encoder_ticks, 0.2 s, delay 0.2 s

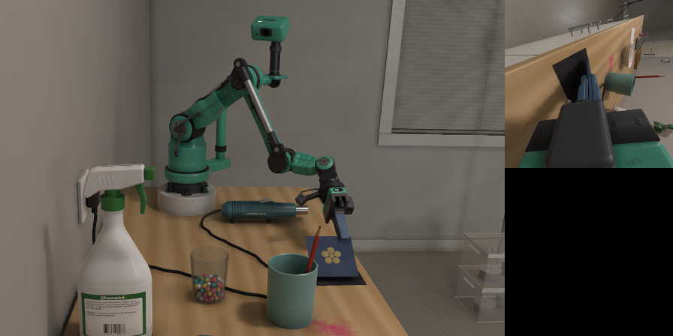R joints -13 50 150 -52 61 -19, 457 -23 60, 62 -56 -54, 38 -39 84, 0. Camera 956 -952 489, -60 75 -27, 78 63 4
1904,2622,3756,1462,2743,1828,0

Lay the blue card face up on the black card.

1926,2653,3775,1470,2725,1811,14
